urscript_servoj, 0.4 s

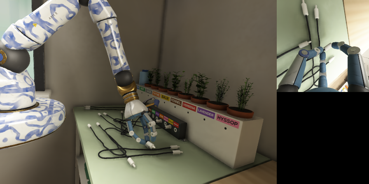R joints 20 39 9 121 88 -33 26, 491 -213 55, 20 -53 -82, -73 -65 23, 20, tips 0 -8 146, 31 18 146, -10 5 146. Torso joints 510. Base. Camera 214 -677 321, 44 88 -17, 90 -43 8
servoj([0.3406, 0.6785, 0.1544, 2.1038, 1.5395, -0.5819, 0.4599])
rq_move(219)
set_thumb([0.000, -0.008, 0.146])
set_index([0.031, 0.018, 0.146])
set_middle([-0.010, 0.005, 0.146])
set_torso([0.510])
set_base([0.000, 0.000, 0.0000])

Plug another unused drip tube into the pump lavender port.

servoj([0.2044, 0.6038, 0.1890, 2.2535, 1.0392, -0.6639, 0.6656])
rq_move(246)
set_thumb([0.000, -0.005, 0.145])
set_middle([-0.003, 0.002, 0.143])
set_base([0.000, 0.000, -0.0004])
